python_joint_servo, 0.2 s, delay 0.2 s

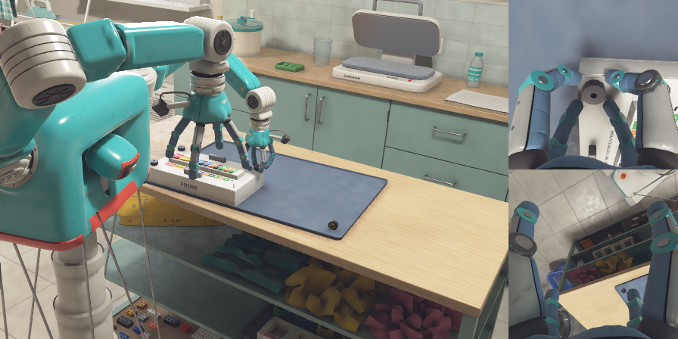R joints 129 58 -96 102 -51 87 155, 391 -150 367, 0 0 -100, 0 100 0, 126, tips 0 -73 123, 72 0 123, 0 72 123, -72 0 123. L joints 70 103 -94 116 -86 60 -31, 333 497 75, 0 0 -100, 55 -83 0, 38, tips 0 25 123, 25 0 123, 0 -26 123, -25 0 123. Torso joints 451. Base. Camera 695 -1026 756, -22 89 -40, 97 25 4
right.servo_j([2.243, 1.013, -1.667, 1.787, -0.884, 1.514, 2.698])
right.gripper.move(0.126)
right.move_thumb(0.000, -0.073, 0.123)
right.move_index(0.072, 0.000, 0.123)
right.move_middle(0.000, 0.072, 0.123)
right.move_ring(-0.072, 0.000, 0.123)
left.servo_j([1.230, 1.792, -1.649, 2.020, -1.507, 1.042, -0.537])
left.gripper.move(0.038)
left.move_thumb(0.000, 0.025, 0.123)
left.move_index(0.025, 0.000, 0.123)
left.move_middle(0.000, -0.026, 0.123)
left.move_ring(-0.025, 0.000, 0.123)
torso.move(0.451)
base.move(0.000, 0.000, 0.000)

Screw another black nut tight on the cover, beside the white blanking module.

left.servo_j([1.192, 1.793, -1.606, 2.020, -1.505, 1.050, 0.421])
left.move_middle(0.000, -0.025, 0.123)
